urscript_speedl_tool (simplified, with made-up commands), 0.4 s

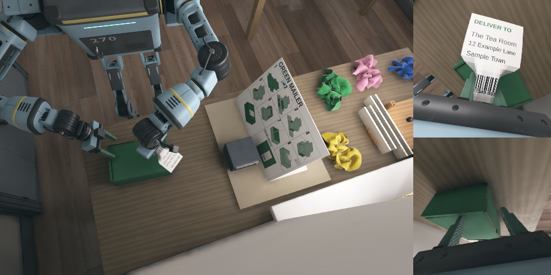R -318 1014 340, 53 84 -13, -11 22 97, 75. L -134 944 311, -2 100 8, -55 5 -83, 25. Base. Camera 1095, 6 93 36, 100 -7 0

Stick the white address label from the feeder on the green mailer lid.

right: speedl(in_tool([0.000, 0.000, 0.000, 0.00, 0.00, 0.00]), a=5)
right: rq_move(82)
left: speedl(in_tool([-0.103, 0.048, 0.025, 0.04, -0.06, 0.71]), a=5)
left: rq_move(200)
set_base([0.000, 0.000, 0.000])
